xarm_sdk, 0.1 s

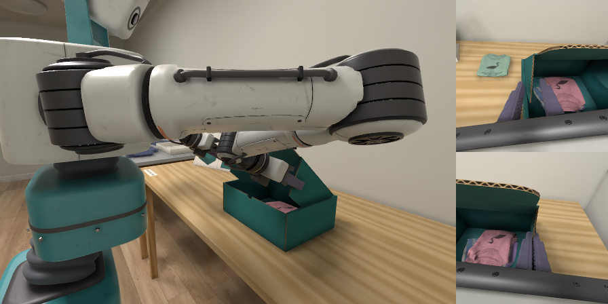R 534 -135 185, 87 2 -50, -1 -100 -5, 2. L 511 154 194, 84 -12 -53, 0 -98 22, 34. Base. Camera 36 -558 405, 52 83 -20, 85 -53 0
right.set_servo_cartesian([533.8, -135.2, 185.4, -174.8, -59.8, -5.0])
right.set_gripper_position(16)
left.set_servo_cartesian([510.5, 154.3, 194.3, 157.8, -55.0, 18.2])
left.set_gripper_position(228)
base.move(0.0, 0.0, 0.0)

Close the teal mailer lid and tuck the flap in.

right.set_servo_cartesian([534.0, -135.7, 184.7, -174.7, -59.9, -5.3])
right.set_gripper_position(24)
left.set_servo_cartesian([502.0, 156.8, 197.3, 148.1, -50.9, 23.0])
base.move(0.1, 0.0, 0.0)
